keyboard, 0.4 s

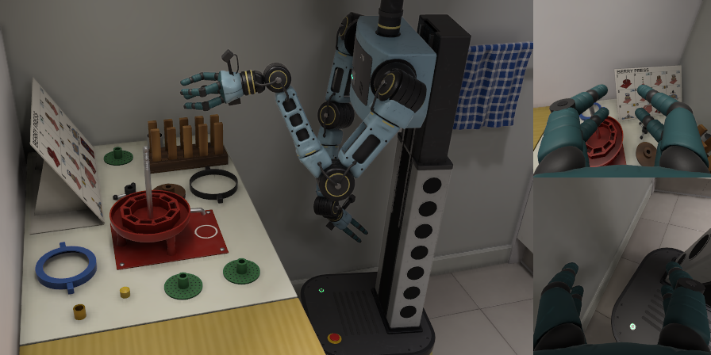R 337 1368 1922, 46 72 52, 65 13 -75, 112, tips 19 -66 131, 19 66 131, -19 66 131, -19 -66 131. L -171 664 1470, -98 18 -10, -10 0 100, 38, tips 19 27 131, 19 -27 131, -19 -27 131, -19 27 131. Base. Camera 1857, 2 52 85, 100 -3 0

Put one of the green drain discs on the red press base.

L> d32 f64 s51 e4 l5
